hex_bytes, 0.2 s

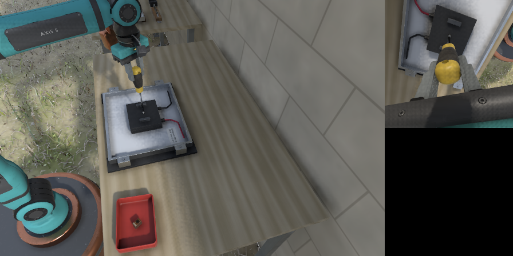R -177 517 689, 2 100 0, -67 2 -74, 31. Camera 734, 2 75 66, 100 -3 0

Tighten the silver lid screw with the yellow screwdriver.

80680B8297FB8034CACE3
